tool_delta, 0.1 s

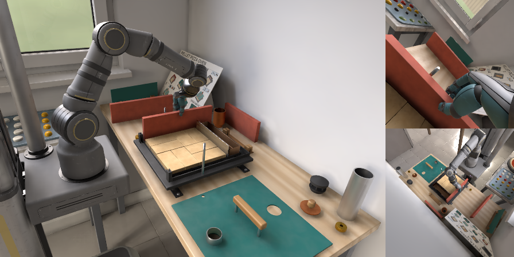R -38 462 984, -1 100 2, -49 -3 87, 13, tips 14 26 104, 18 51 106, 4 52 105. Base. Camera 601, 2 48 88, 100 -4 0

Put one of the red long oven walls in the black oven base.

R501499503500500500487t502515495i500488495m500496498 B500500500
